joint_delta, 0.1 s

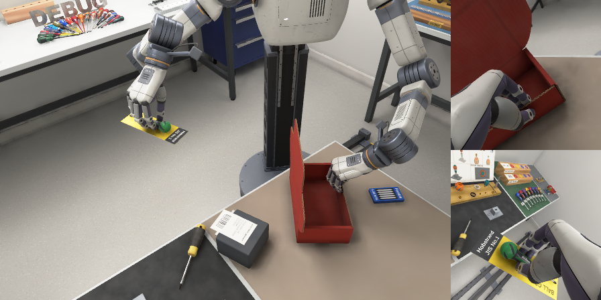R joints 8 57 12 127 35 -102 50, 459 -450 338, 5 -4 -100, 81 -58 7, 12, tips 15 32 125, 21 59 126, 4 59 125, -13 54 122, -27 55 109. L joints 35 22 -48 76 79 -79 -70, 475 59 60, -12 -4 -99, 21 98 -6, 0, tips 15 -39 124, 20 -52 125, 4 -51 125, -13 -49 122, -27 -49 109. Torso joints 716. Base. Camera 1159 -273 864, -74 -1 -68, 6 100 -7

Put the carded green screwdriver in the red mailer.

R500500500500500500500488t500521493i499485495m500498499r501496498 L453520515573462562605500t502481493i500511495m500504498r501504498l500500500 B500500500
